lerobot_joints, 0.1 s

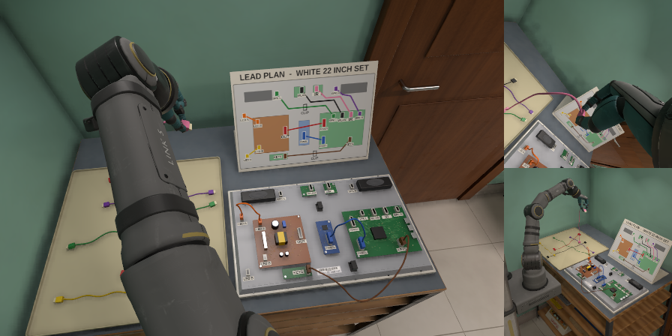R joints -60 29 -51 62 -1 64 17, 554 176 1218, 2 -23 -97, 100 -2 3, 6, tips 13 26 104, 14 51 105, 5 37 53. Torso joints 588. Base. Camera 158 98 1601, 58 -7 -81, -12 -99 0
{"j1.pos": -59.6, "j2.pos": 28.9, "j3.pos": -50.7, "j4.pos": 62.2, "j5.pos": -1.0, "j6.pos": 64.3, "j7.pos": 16.6, "grip.pos": 7, "thumb_x.pos": 13.1, "thumb_y.pos": 26.0, "thumb_z.pos": 104.0, "index_x.pos": 13.7, "index_y.pos": 51.4, "index_z.pos": 105.2, "middle_x.pos": 5.4, "middle_y.pos": 37.5, "middle_z.pos": 52.6, "t1.pos": 587.7, "forward.pos": 0.0, "left.pos": 0.0, "turn_left.pos": 0.0}

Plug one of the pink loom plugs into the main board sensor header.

{"j1.pos": -55.7, "j2.pos": 22.4, "j3.pos": -53.5, "j4.pos": 71.2, "j5.pos": 1.4, "j6.pos": 57.9, "j7.pos": 7.4, "grip.pos": 0, "thumb_x.pos": 14.6, "thumb_y.pos": 37.6, "thumb_z.pos": 100.3, "index_x.pos": 15.3, "index_y.pos": 39.3, "index_z.pos": 101.1, "middle_x.pos": 5.4, "middle_y.pos": 37.5, "middle_z.pos": 52.5, "t1.pos": 588.3, "forward.pos": 0.0, "left.pos": 0.0, "turn_left.pos": 0.0}
